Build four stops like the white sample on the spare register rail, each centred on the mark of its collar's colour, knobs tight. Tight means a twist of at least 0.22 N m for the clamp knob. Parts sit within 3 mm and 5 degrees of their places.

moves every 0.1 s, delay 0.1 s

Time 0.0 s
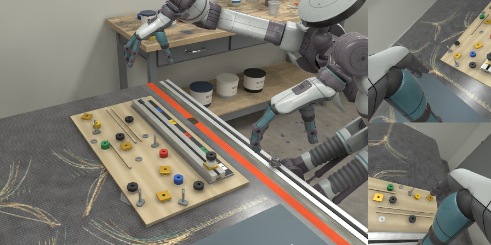C531 R470635578501600500401501487119t521486652i530630654m506630655e525623686 L561630448500600501599500514119t521514652i530370654m506370654e665656437

hold
B501498503
B504494510
B508487520
B512480530
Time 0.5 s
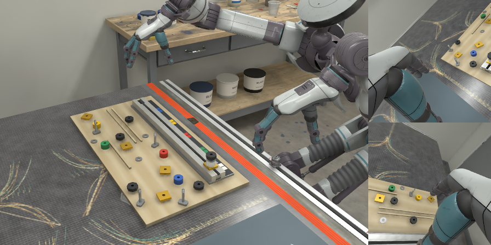C531 R470635574500600500401500484119t521486652i530630654m506630655e521623684 L564630447500600501599500517119t521514652i530370654m506370654e668656439

B515475539
B518471546
B521468552
B522466555
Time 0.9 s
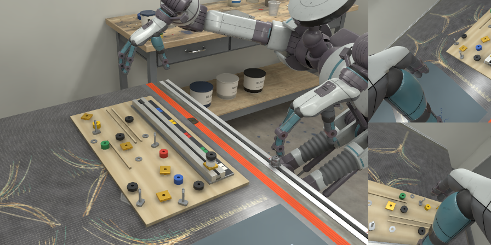C531 R467635562501600500404501474119t521486652i530630654m506630655e509623677 L575629445500600501596500527119t521514652i530370654m506370654e677656447

B522465556
B521466554
B520468551
B518471545
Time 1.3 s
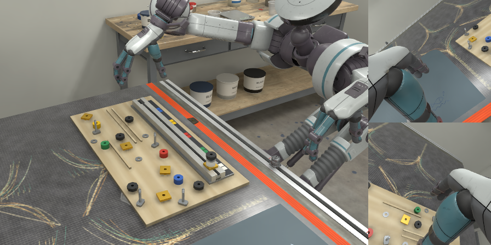C531 R466635542501600501409501458119t521486652i530630654m506630655e490623663 L591629444499600500591500542119t521514652i530370654m506370654e692656462

B516476539
B512481530
B508487521
B504493510
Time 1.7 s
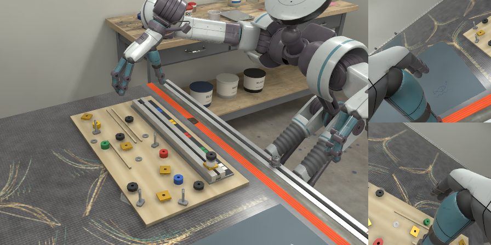C531 R467635529501600501414501449119t521486652i530630654m506630655e477623650 L601630445499600500586500552119t521514652i530370654m506370654e701656475

hold
hold
hold
hold
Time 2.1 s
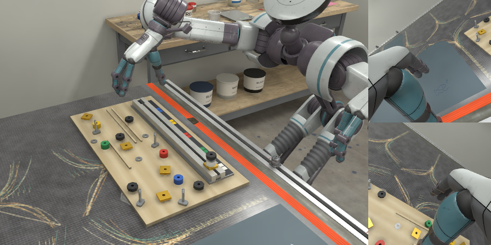C531 R468635528500600501414501448119t521486652i530630654m506630655e475623649 L603630445499600500585500553119t521514652i530370654m506370654e702656477

hold
hold
Ri499500500m500497500
Ri497500500m500476497
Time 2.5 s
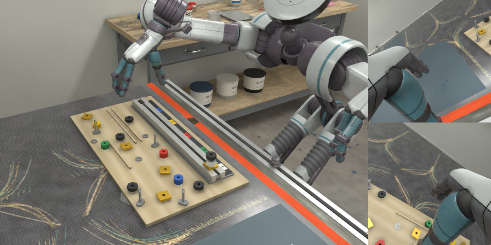C531 R467635528500600501414501448119t521486652i530630654m506630655e475623649 L603630445500600500585500553119t521514652i530370654m506370654e702656477

Ri494500500m501442479
Ri493500499m502434450
Rm502456446
Rm502484464
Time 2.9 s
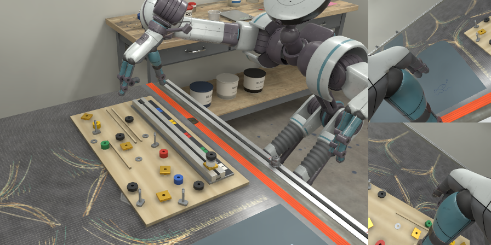C531 R468635528500600501414501448085t521486652i522626654m508557607e475623649 L603630445500600500585500553119t521514652i530370654m506370654e702656477

Rm501497487
Rm500499496
Ri500499500
R500498494500499500500t500504501i500495500m500500499
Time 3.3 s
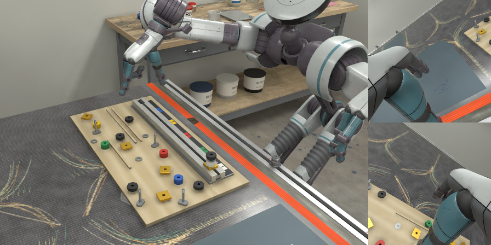C531 R468635528500600501414501448083t521486652i522625654m508554594e475623649 L603630445500600500585500553119t521514652i530370654m506370654e702656477

R500496487500498500500t500507501i500494500
R501496478500496500500t500510501i499494499
R501498472500495501500t500510500i500494498
R501501466499494501500t500510500i500493499
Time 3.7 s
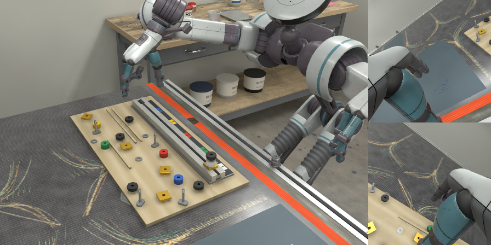C531 R468633522501600501417501445068t522496653i521614655m508554593e476622644 L603629445500600500585500553119t521514652i530370654m506370654e702656477

R500503463499494501500t500510500i500492500
R500506461499493501500t500510500i500490496e509501473
R500508460499493501500t500509498i501490490e510501473
R501511460499493501500t501510492i502491485e511503471
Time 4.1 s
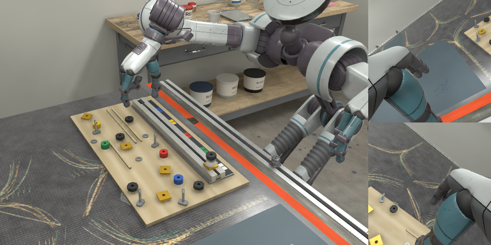C531 R468635506500600501422500437049t522508653i522602652m508554593e479622632 L603630445500600500585500553119t521514652i530370654m506370654e702656477

R501513461498493501500t502511484i502492485e510506473
R501517462498493501500t502510483i502491491
R500522464499493501500t501508489i502491497
R500521465498494501500t500508495i501490500
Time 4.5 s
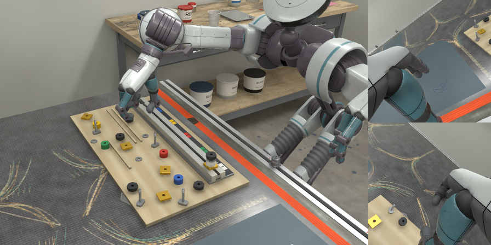C531 R468641490499600500429499429028t524523636i525590635m508554593e484624620 L603630445500600500585500553119t521514652i530370654m506370654e702656477

R500525467498495501500t500509498i501490500
R500528469498495501500t500508500i500495500
R500530471499495501500t500506500i500495500e511513480
R500534475499495501500t500506500i500497500e508513486
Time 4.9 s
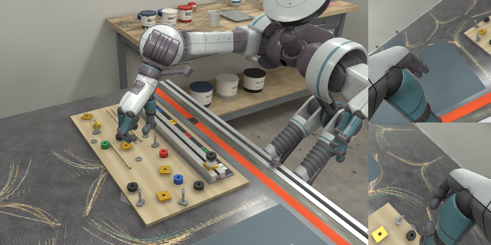C531 R469652476499600499435498424013t524533634i526580636m508554593e489629609 L603630445500600500585500553119t521514652i530370654m506370654e702656477

R500536479499496501500t500497499i500498499e506516490
R500542484499497501500t501501498i501495498m500500498
R499539487t500499500i500499500m500501500
R500537491499498500500t500503501i500501501m500500501
